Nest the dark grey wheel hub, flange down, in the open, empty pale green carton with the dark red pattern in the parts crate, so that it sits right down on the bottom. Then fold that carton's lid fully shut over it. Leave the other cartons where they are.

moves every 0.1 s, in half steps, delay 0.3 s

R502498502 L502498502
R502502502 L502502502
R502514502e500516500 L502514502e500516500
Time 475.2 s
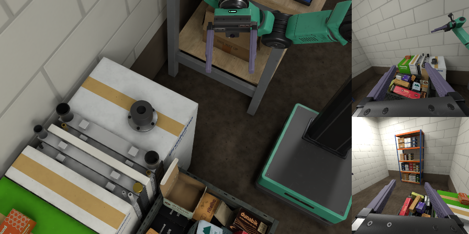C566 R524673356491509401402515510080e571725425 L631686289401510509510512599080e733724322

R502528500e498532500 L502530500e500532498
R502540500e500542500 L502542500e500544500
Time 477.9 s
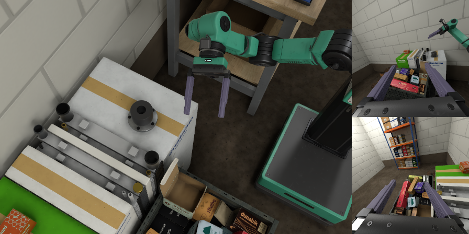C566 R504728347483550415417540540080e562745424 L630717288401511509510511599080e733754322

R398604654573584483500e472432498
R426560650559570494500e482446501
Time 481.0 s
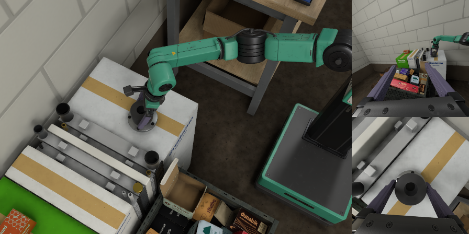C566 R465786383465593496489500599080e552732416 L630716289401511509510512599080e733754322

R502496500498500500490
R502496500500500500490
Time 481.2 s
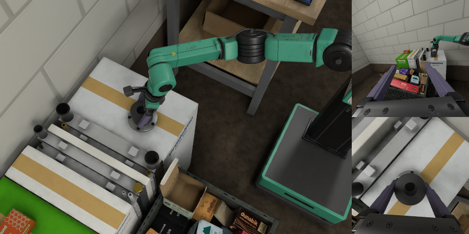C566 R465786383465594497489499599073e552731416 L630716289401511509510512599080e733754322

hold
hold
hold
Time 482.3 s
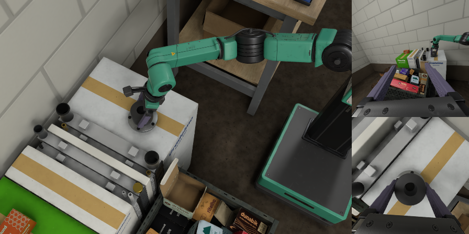C566 R465782382466594497489499599074e551730417 L629717289401511509510511599080e733754322

R571440456498494504500
R584462447496492504500
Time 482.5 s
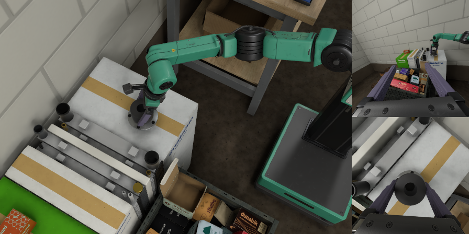C566 R467776381465594497489499599074e552728419 L630716289401511509510512599080e733754322

R592480442496492502500
R592492440498492502500
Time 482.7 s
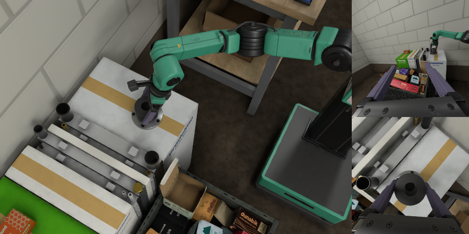C566 R473768377465593496487500599074e553728422 L630716289401511509510512599080e733754322

R590504436498492502500
R584512433496494500500e505524490
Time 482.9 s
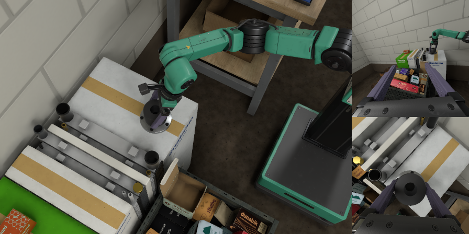C566 R482766371464593493484501599074e555731424 L630716289401511509510511599080e733754322

R581516431496492500500e503522486
R579518429496490502500e499516484
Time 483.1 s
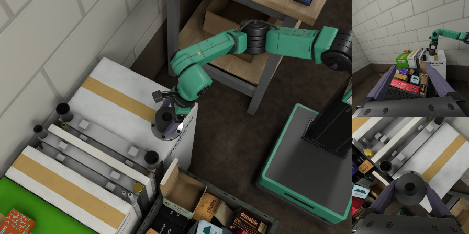C566 R493768362463593492481501598074e556733424 L630716289401511509510511599080e733753322

R577520429496490504500
R575522431496490502500
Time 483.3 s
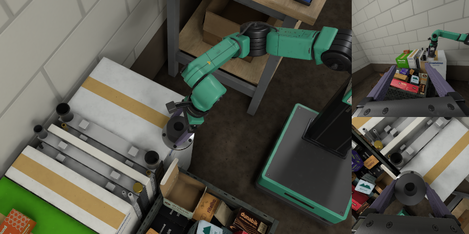C566 R500770357463593490479502598074e556736423 L630717289401511509510511599080e733753322

R566520436496492502500
R556516445496494502500
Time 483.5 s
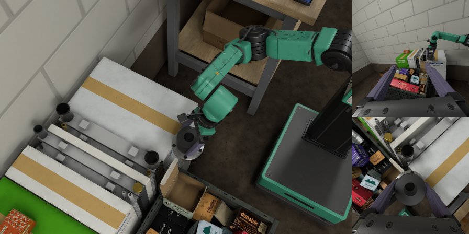C566 R507773350463592489476502597073e556737421 L630717289401511509510511599080e733754322

R543510457496494502500
R532504470
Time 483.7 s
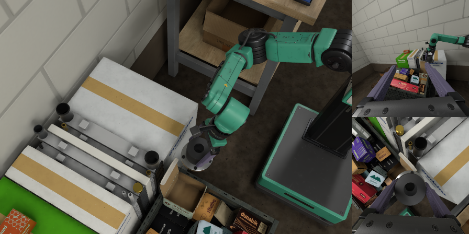C566 R515777342463592486472503596074e555739418 L630717288401511509510511599080e733754322

R519498485
hold
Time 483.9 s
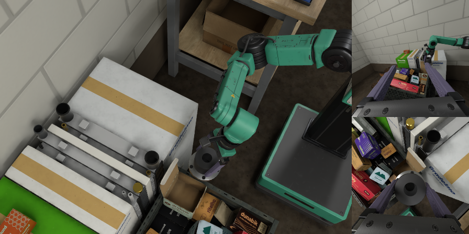C566 R520780337463591485471504596074e556741415 L630717288401511509510511599080e733754322

hold
hold
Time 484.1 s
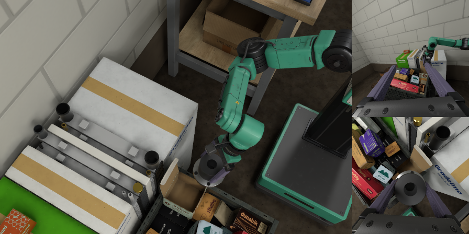C566 R522781334463591484470504595074e556742413 L630717288401511509510511599080e733754322

hold
hold
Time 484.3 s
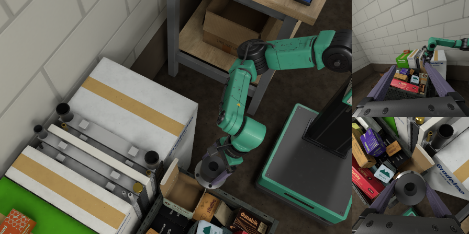C566 R522781333463591484470505595074e556742413 L630717289401511509510511599080e733754322

R504488502
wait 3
R490504497
R473522490
R455538483
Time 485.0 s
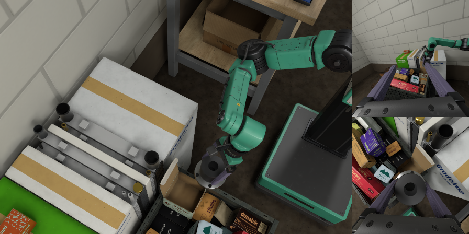C566 R522781333463591484470505595074e556742413 L630717288401511509510511599080e733754322

R447546481
R447550481
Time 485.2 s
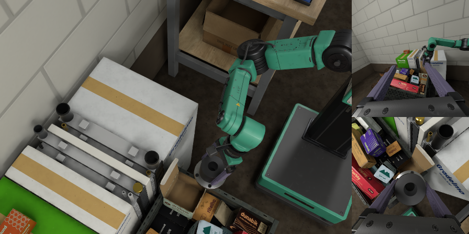C566 R520783333463591484470504595073e556743412 L630716289401511509510512599080e733754322

R453548481
R469542486
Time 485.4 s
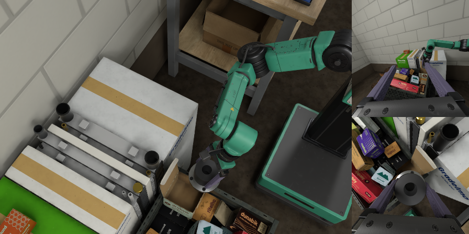C566 R514789331463591484470504595073e557745409 L630717288401511509510511599080e733754322

R483536491
R492530495
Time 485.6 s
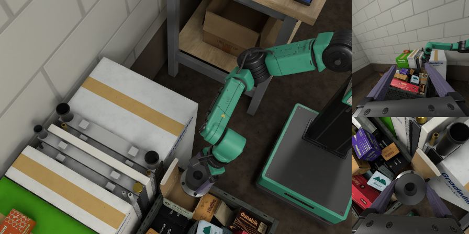C566 R507797328463591484470504595073e557747405 L630717288401511509510511599080e733754322

R500524496
R504518498
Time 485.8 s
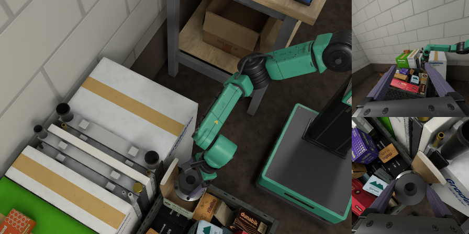C566 R504803327463591484470504595074e558748403 L630717288401511509510511599080e733754322

R504514500500500502500e511512491
R502510502e508512493
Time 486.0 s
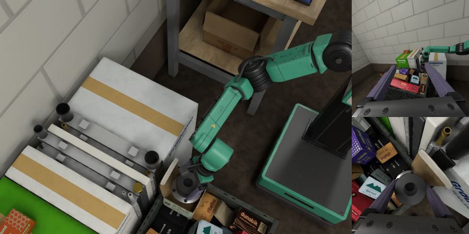C566 R504806326463591484470505595074e559749402 L630717288401511509510511599080e733754322

R504512500e507508492
R502516498e505506490
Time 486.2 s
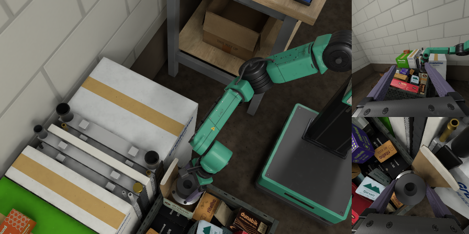C566 R504810326462591484470504595074e560750401 L630717288401511509510511599080e733754322

R504524498e505506488
R502528498e501502488
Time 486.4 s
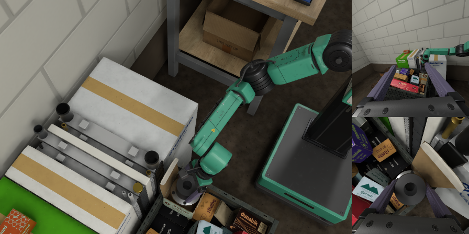C566 R503812326462591484470504595074e560751400 L630717289401511509510511599080e733754322

R502532498e499498488
R502532498e501500484
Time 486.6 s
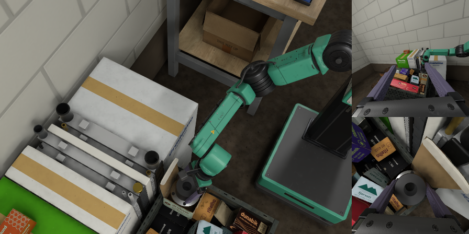C566 R503815326462591484470504595073e561752399 L630717289401511509510512599080e733754322

R502530500e505506482
R502522500e505506484
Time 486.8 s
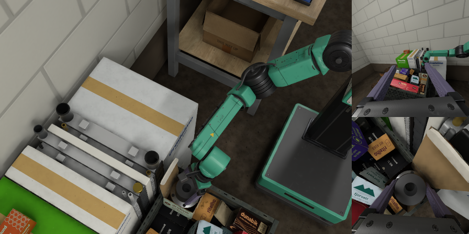C566 R503819325462591484470504595073e561752398 L630717288401511509510511599080e733754322

R504514500e503504488
R504508500e501500490
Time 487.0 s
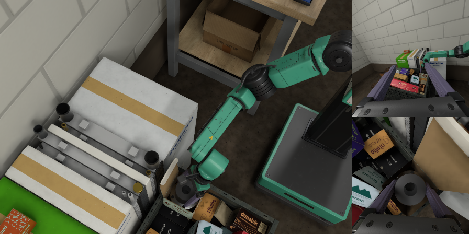C566 R503824325462591484470504595074e562753396 L630717288401511509510511599080e733753322

R504504500e499498490
R504498500e498498494
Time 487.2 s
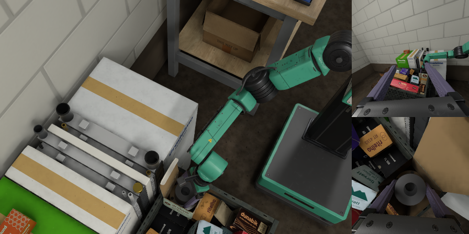C566 R503828325462591484470504595074e562753395 L630717288401511509510511599080e733754322

Re498500496
hold
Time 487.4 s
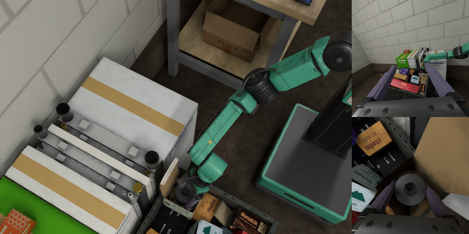C566 R503830325462591484470504595074e562753394 L630717288401511509510511599080e733753322

hold
R504490502500500500500
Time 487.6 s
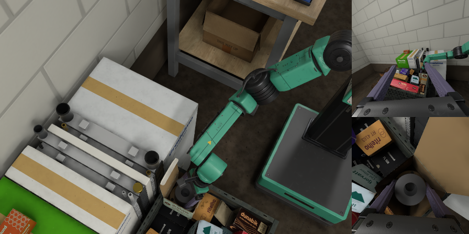C566 R503830325462591483470505595074e562753394 L630716289401511509510512599080e733754322

hold
hold
hold
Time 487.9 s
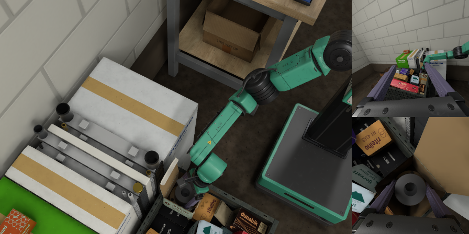C566 R503830325462591483470505595074e562753394 L630717289401511509510511599080e733754322

R504488502
hold
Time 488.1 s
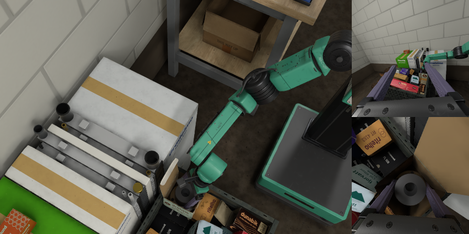C566 R503830325463591483470505595074e562753394 L630717288401511509510511599080e733754322

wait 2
R502496500500500500510
R502498500500500502505
R502500500
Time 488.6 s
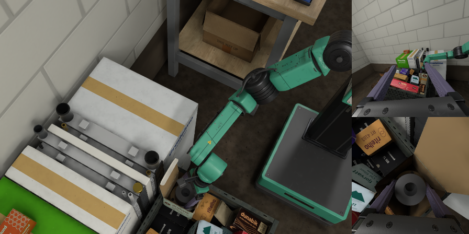C566 R503830325463591484470505595074e562753394 L630717288401511509510511599080e733754322

hold
hold
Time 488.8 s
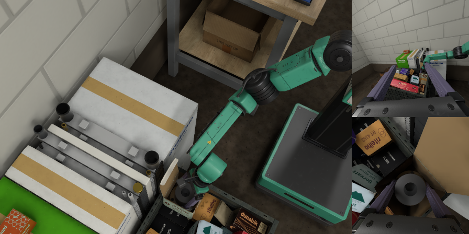C566 R503829325462591483470505595079e562753394 L631716289401511509510512599080e733753322

Re494494500
hold
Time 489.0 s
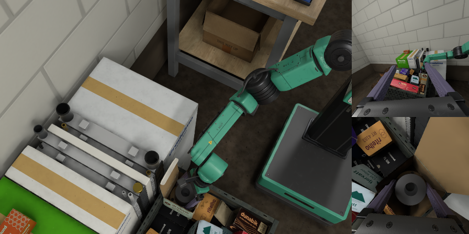C566 R503830325462591483470505595079e562753393 L631717289401511509510511599080e733753322

R500496502
R502492502
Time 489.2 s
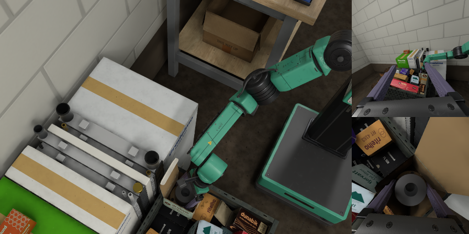C566 R503830325462591483470505595079e562753393 L630717289401511509510511599080e733754322

R504474502
R504456504
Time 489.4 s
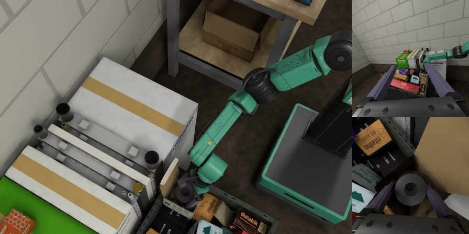C566 R503830325462591484470505595079e562752393 L631717289401511509510511599080e733754322

R504438506500498500500
R504424506500496500489
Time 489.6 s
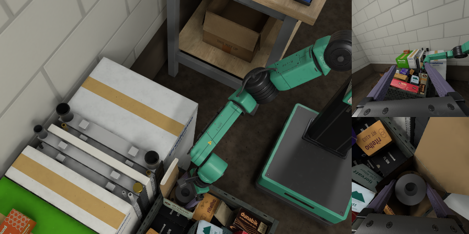C566 R503827325462591483470505595079e561752395 L630717288401511509510511599080e733754322

R501412508502484500500
R497408510502474500478
